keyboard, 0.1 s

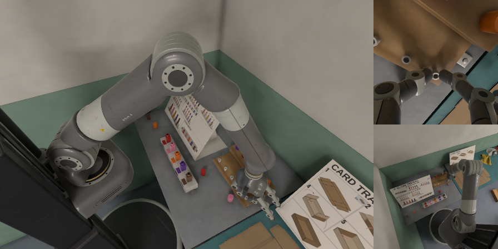R 223 795 352, 5 100 -3, 82 -6 -57, 9, tips 0 -17 176, 30 113 166, 0 15 178, -30 110 168. Base. Camera 831, -2 72 70, 100 3 0

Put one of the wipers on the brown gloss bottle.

> a5 r6 w2 x9 index 0 -2 1 ring 0 -3 2
